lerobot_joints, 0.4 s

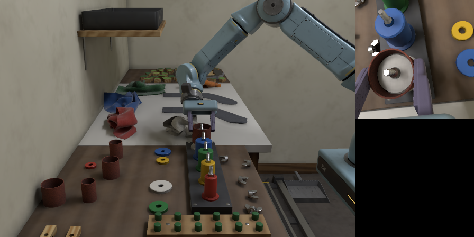R joints 33 48 15 91 14 79 24, 580 -84 83, 0 75 -66, 100 0 0, 55. Torso joints 466. Base. Camera 635 910 444, -1 -95 -32, -100 1 0
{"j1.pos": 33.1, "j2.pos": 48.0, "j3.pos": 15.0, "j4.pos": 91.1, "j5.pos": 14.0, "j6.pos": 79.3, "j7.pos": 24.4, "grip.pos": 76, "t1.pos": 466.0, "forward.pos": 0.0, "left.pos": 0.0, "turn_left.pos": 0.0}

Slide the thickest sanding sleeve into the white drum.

{"j1.pos": 32.9, "j2.pos": 49.6, "j3.pos": 14.7, "j4.pos": 91.1, "j5.pos": 14.8, "j6.pos": 77.4, "j7.pos": 23.8, "grip.pos": 62, "t1.pos": 465.8, "forward.pos": 0.0, "left.pos": 0.0, "turn_left.pos": 0.0}
